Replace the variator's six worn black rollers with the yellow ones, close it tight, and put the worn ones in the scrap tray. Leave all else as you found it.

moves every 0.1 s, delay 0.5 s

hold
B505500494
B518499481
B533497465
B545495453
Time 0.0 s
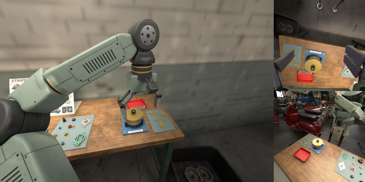C527 R502559325500600500406500465120e430540293 E479527

B548494449
B542495455
B528497469
B512499486
hold
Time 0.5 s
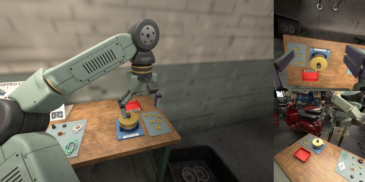C527 R502559325500600500406500465120e429541289 E479527

hold
hold
hold
hold
hold
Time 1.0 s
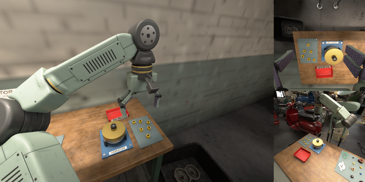C527 R502559325500600500406500465120e430540292 E479527

E507508
E525531
E547557
E560573
E555568
E536544
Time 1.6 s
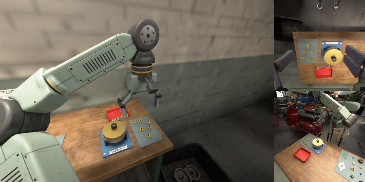C527 R502559325500600500406500465120e430540293 E479527

hold
hold
hold
hold
hold
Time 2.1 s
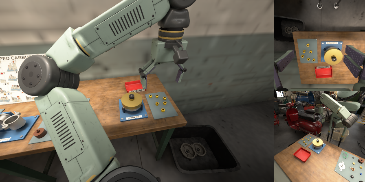C542 R523553324500600500401500486120e446535308 E491542

hold
R492506510500490500460
R483511520500478500460
R477515526500467500460
R476516529500459500460
R477516528500457500460
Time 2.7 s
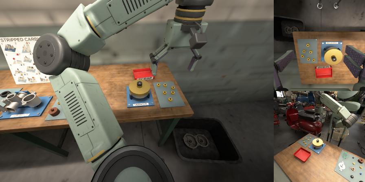C546 R529551323500600500400500492120e450533311 E495546

R477518527500455500460e487491479
R479518524501456500460e489495484
R480518523501456500464e490505494
R481522523501456500500e492506496
R482525522501456500500e492511500
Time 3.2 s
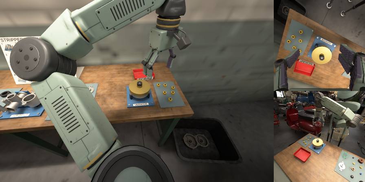C546 R519558335500600499420500440096e443533306 E495546

R484529519500456500500e492511500
R486535517500457500500e491514501
R490534510500465501500e491518503
R495530505501474500500e493514502
R499517502501486500500
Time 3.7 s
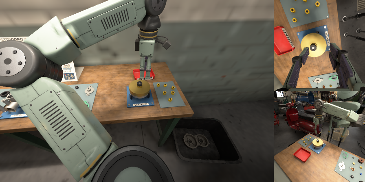C546 R508569349500600500491500400050e437533299 E495546

R500504500
hold
hold
R500503501
R500507501
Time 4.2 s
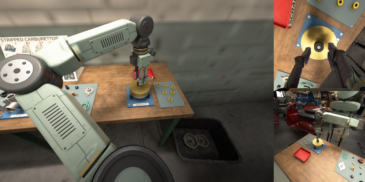C546 R503587355500600500553500415046e433541300 E495546

R500510501
R500512500
R500510500
R500506500500500500460
R500502500500500500460
R500500500500500500460
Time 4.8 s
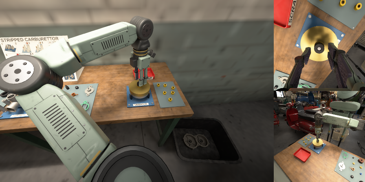C546 R503588355500600500554500416046e432542300 E495546

R500500500500500500460
hold
hold
hold
hold
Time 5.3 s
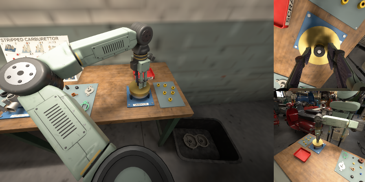C546 R503592355500600500554500416041e432543301 E495546

R501500500500497500500
R501500500500477500500e500502501
R501500500500456500500e500500500
R501500500500447500500e500500500
R501500500500444500500e500498499
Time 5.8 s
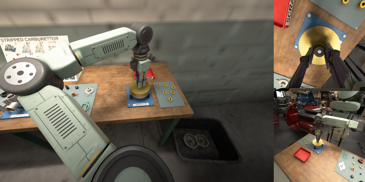C546 R503592355500600500554500416028e432543301 E495546

R501500500500445500500e500500500
R501500500500445500500e500499499
R501500500500444500500e500500500
R501500500500444500500e500499500
R501500500500446500500e500503502
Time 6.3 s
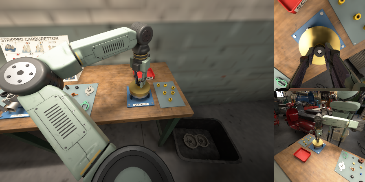C546 R503592355500600500590500456028e432543301 E495546

R501500500500445500500e501499500
R501500500500444500500e500501501
R501500500500444500500e501497499
R500500501500445500500
R500500501500449500500e503488495
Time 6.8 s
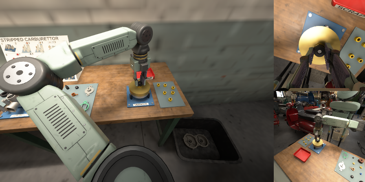C546 R503592355500600500584500554028e432543301 E495546

R500500501500469500500
R500500500500489500500
hold
hold
R500500501500500500510
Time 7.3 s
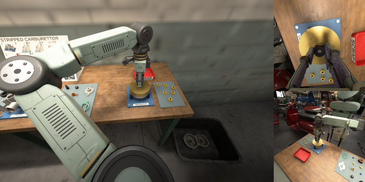C546 R503592355500600500495500600028e432540299 E495546

R500500501500500500509
hold
hold
R500500499500504500500
R500500500500525500500
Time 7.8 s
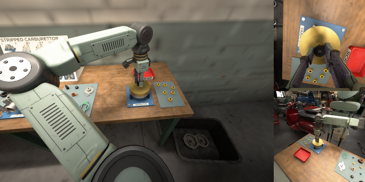C546 R503592355500600500468500595028e432539299 E495546

R500500500500547500500e496521510
R500501500500556500500
R500501500500558500500
R500500500500559501500
R500500500500559501500e500509505
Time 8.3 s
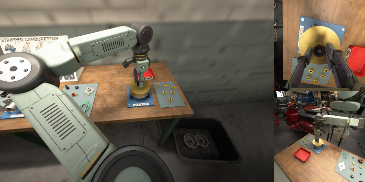C546 R503592355500600500474500597037e432539299 E495546

R500500500500559500500e500506503
R500500500500558500500e500499499
R500500500500558500500
R500500500500557500500e500498499
R500500500500558500500e499499499
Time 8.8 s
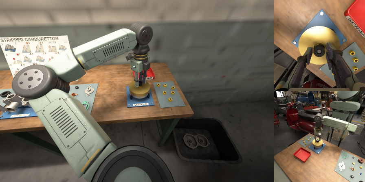C546 R503592355500600500572500569037e431550304 E495546

R500500500500559500500e500496498
R500501500500557500500
R500500500500558500500e500498499
R500500500500559500500
R500499500500557500500e500497499
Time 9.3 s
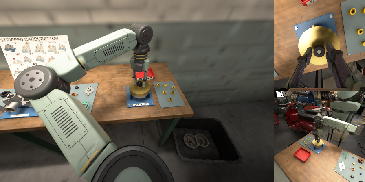C546 R503592355500600500594500467037e431551304 E495546

R500500500500557500500e500500500
R500500500500559500500e500500500
R500501500500559500500e500502501
R500500500500558500500e500498499
R500500500500557500500e500500500
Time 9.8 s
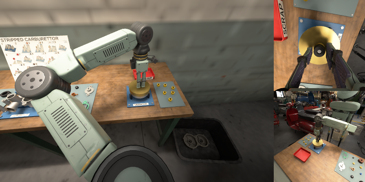C546 R503592355500600500514500401037e431552305 E495546

R500500500500557500500e501499500
R500500500500557500500e501500501
R500499500500558500500e501499500
R500500500500559500500e501500501
R500500500500554500484
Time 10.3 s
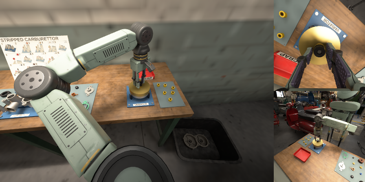C546 R503592355500600500417500444037e431551304 E495546

R500500500500535500500
hold
hold
hold
hold
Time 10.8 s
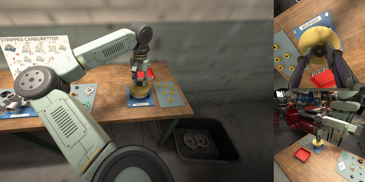C546 R503592355500600500412500547037e431551304 E495546

hold
R500500500500500500490
R500500500500496500500
R500500500500476500500
R500500500500454500500
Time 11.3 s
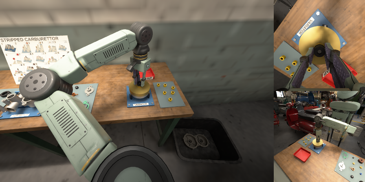C546 R503592355500600500423500564028e431554306 E495546

R500500500500444500500e502477490
R500500500500443500500
R500500500500442500500
R500500500500442500500e502492497
R500500500500442500500e500501501
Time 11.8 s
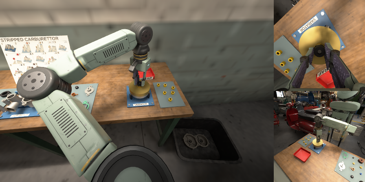C546 R503592355500600500409500542028e431553305 E495546

R500500500500443500500e500501501
R500500500500441500500e500502502
R500500500500442500500e501497499
R500500500500442500500e501499500
R500500500500441500500e500498499
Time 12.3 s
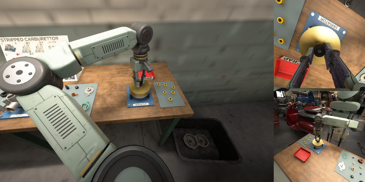C546 R503592355500600500421500439028e432543301 E495546

R500500500500441500500e500502501
R500500500500441500500e500501500
R500500500500443500500e500500500
R501500500500443500500e500498499
R501500500500442500500e500499500
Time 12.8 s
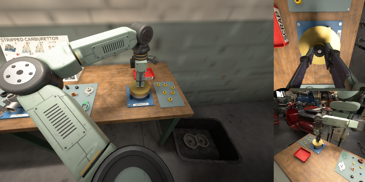C546 R503592356500600500518500402028e432543301 E495546

R501500500500442500500e499502501
R500500500500442500500e500499499
R500500500500442500500e499502500
R501500500500442500500e500500500
R501500500501442500500e500502501
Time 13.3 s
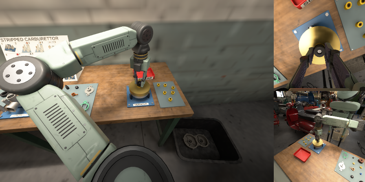C546 R503592355500600500596500472028e432542301 E495546

R500500501500442500500e500498499
R500500501500442500500e500498499
R500500501500441500500e501493497
R500500501500445500500
R500500501500465500500
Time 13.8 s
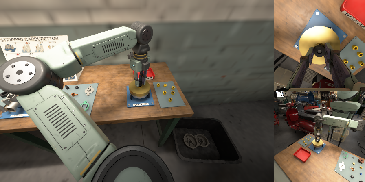C546 R503592355500600500568500574028e432543301 E495546

hold
hold
hold
R500500501500500500510
R500500501500500500509
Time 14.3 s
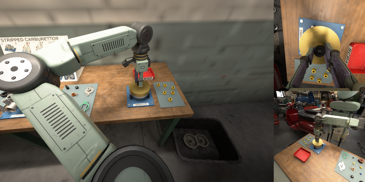C546 R503592355500600500472500596028e432539299 E495546

hold
hold
R500500499500514500500
R500500499500537500500
R500501500500553500500e495524511
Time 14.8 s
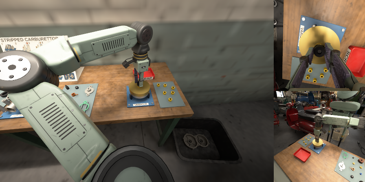C546 R503592356500600500467500595031e433538298 E495546

R500501501500558500500
R500500500500559500500
R500500500501559500500
R500500500501558500500e500509504
R500500500500558501500
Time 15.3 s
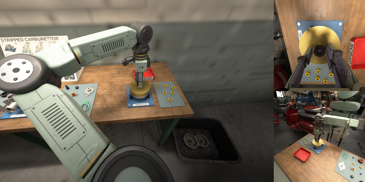C546 R503592355500600500503500600037e432540300 E495546

R500500500500558501500e501498500
R500500500500558500500e500498499
R500500500500558500500e500496498
R500500500500559500500
R500500500500559500500e500498499
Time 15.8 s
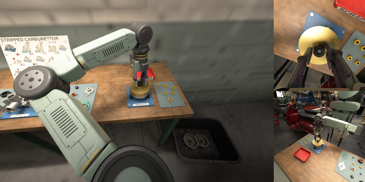C546 R503592355500600500591500542037e431551304 E495546

R500500500500559500500
R500500500500558500500e500498499
R500501500499558500500e500500500
R500500500500558500500e500497499
R500500500500558500500e500500500
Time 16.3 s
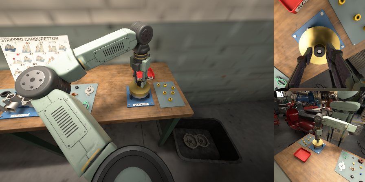C546 R503592355500600500579500438037e431551305 E495546

R500499500500558500500e500498499
R500500500500558500500e500502501
R500500500500557500500e500498499
R500500500500557500500e500502501
R500500500500559500500e500499499
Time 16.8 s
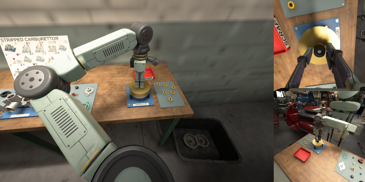C546 R503592355500600500480500402037e431551304 E495546

R500500500500559500500e501501501
R500500500500558500500e500502501
R500500500500559500500e500502501
R500500500500544500484
R500500500500521500500
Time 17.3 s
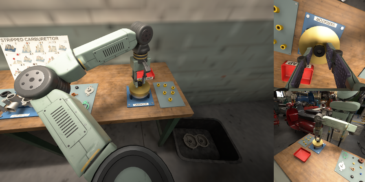C546 R503592355500600500404500473037e431551304 E495546

hold
hold
hold
hold
hold
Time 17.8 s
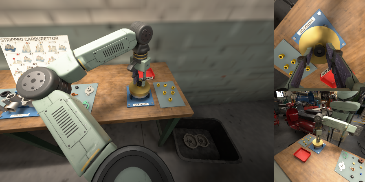C546 R503591355500600500422500563035e431552305 E495546

R500500500500500500490
R500500500500487500500
R500500500500463500500
R499500500500448500500e502478491
R499500500500443500500
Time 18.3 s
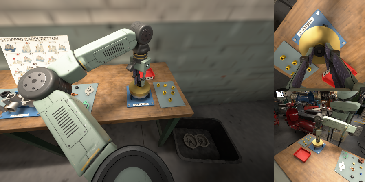C546 R503592355500600500423500564028e431553305 E495546

R500500500500441500500
R500500500500442500500e502492497
R500500500500442500500e501497499
R500500500500442500500e500499500
R500500500500442500500e500501501
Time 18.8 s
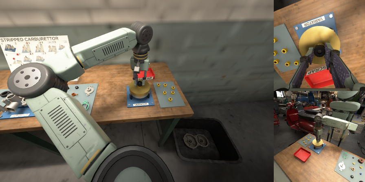C546 R503592355500600500401500512028e431548303 E495546

R500500500500441500500e500500500
R500500500500441500500e500503501
R500500500500441500500e500498499
R500500500500442500500e500498499
R500500500500442500500e500498499
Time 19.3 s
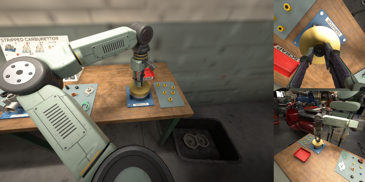C546 R503592356500600500445500417028e432543301 E495546

R501500500500441500500e499502500
R501500500500441500500e499502500
R501500500500443500500e499501500
R501500500500441500500e499502501
R501500500500441500500e500499499
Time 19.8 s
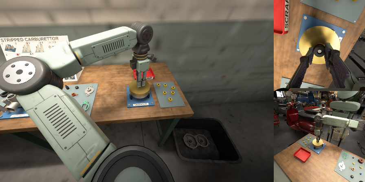C546 R503592356500600500549500413028e432542301 E495546

R501500500501442500500e499502500
R500500501501442500500e500498499
R500500501500441500500e500499500
R500500501500441500500e500499499
R500500501500442500500e500501500
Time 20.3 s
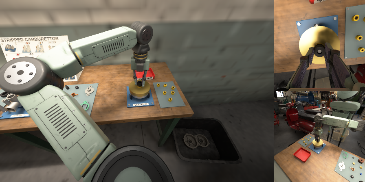C546 R503592355500600500600500505028e432543301 E495546

R500500501500442500500
R500500501500441500500e502489495
R500500501500454500500e500500500
R500500501500477500500
hold
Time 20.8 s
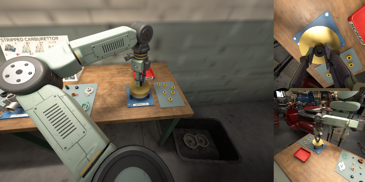C546 R503591355500600500541500591028e432542301 E495546

hold
R500500501500500500510
R500500500500500500509
hold
hold
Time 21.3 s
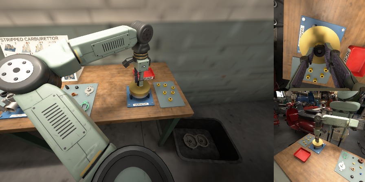C546 R503591355500600500467500595028e432541300 E495546

R499500500500505500500
R500500500500525500500
R500500500500546500500e496521510
R500501500500556500500
R500501500500558500500
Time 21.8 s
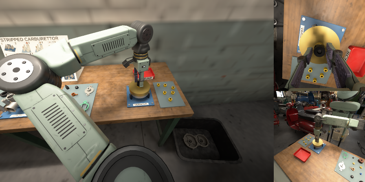C546 R503591355500600500467500594037e432540300 E495546

R500500500500558500500e500509504
R500500500500558500500e500504502
R500500500500559500500e500499500
R500500500500559500500e500502501
R500500500501558500500e500499499
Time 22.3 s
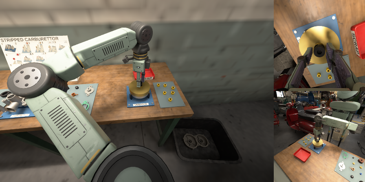C546 R503592355500600500535500593037e431548303 E495546

R500500501501558500500e500501500
R500500500500559500500e500497499
R500500500500558500500e500502501
R500500500500559500500e500498499
R500500500500558500500e500501500
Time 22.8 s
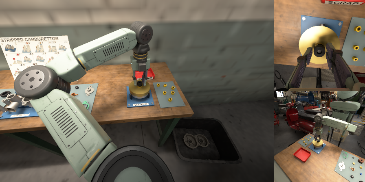C546 R503591355500600500599500511037e431551304 E495546

R500499500500558500500e500498499
R500500500500558500500e500502501
R500500500500558500500e500499500
R500501500500559500500e500502501
R500500500500558500500e500498499
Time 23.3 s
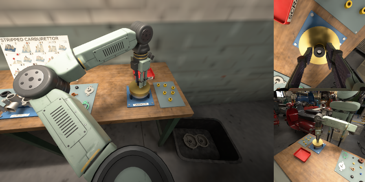C546 R503591355500600500554500416037e431551304 E495546

R500500500500557500500e500501500
R500500500500557500500e500498499
R500500500500559500500e500502501
R500500500500559500500e501498500
R500500500500560500500e500502501
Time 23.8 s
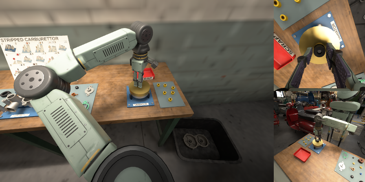C546 R503592355500600500449500414037e431551304 E495546

R500500500500558500500
R500500500500555500484
R500500500500534500500
R500500500500512500500
hold
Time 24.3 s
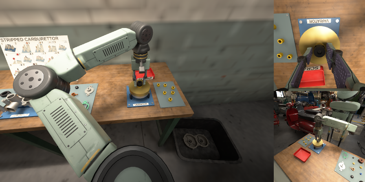C546 R503591355500600500400500505037e431551304 E495546

hold
hold
hold
R500500500500500501490
R500500500500496501500
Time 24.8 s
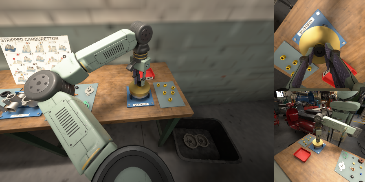C546 R503591355501600500423500564029e431556307 E495546

R500500500500475500500
R499500500500454500500e499482491
R499500500500444500500
R500500500500441500500
R500500500500441500500
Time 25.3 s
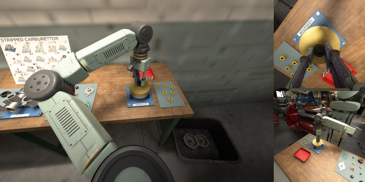C546 R503591355500600500423500563028e431556307 E495546

R500500500500441500500
R500500500500442500500e502490496
R500500500500442500500e501496498
R500500500500441500500e500500500
R500500500500442500500e500502501
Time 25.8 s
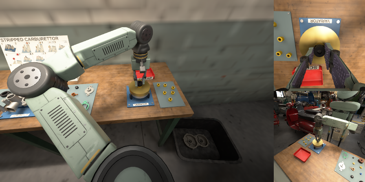C546 R503591356500600500402500479028e431548303 E495546

R500500500500441500500e500499500
R500500500500441500500e500502501
R500500500500442500500e500500500
R501500500500442500500e500501501
R501500500500441500500e501496499
